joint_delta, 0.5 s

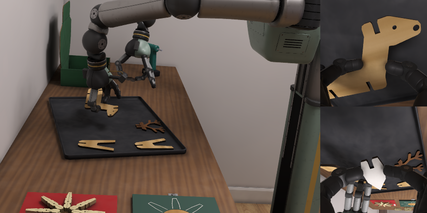R joints 100 38 -109 110 -53 0 -7, 541 -78 124, 17 33 -93, -97 22 -10, 27, tips 0 -24 129, 23 83 142, 0 21 131, -23 86 142. L joints 92 10 -115 54 -67 30 23, 635 76 65, -13 -22 -97, 40 88 -25, 30, tips 0 25 129, 23 -84 142, 0 -22 131, -23 -84 142. Torso joints 729. Base. Camera 589 1562 554, -9 -95 -30, -99 7 8

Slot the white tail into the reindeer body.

R500557487569664452153486t500511495i500495502m500483491r500503498 L497488457415537703307485t500489495i500505503m500518491r500505503 T499 B500500500
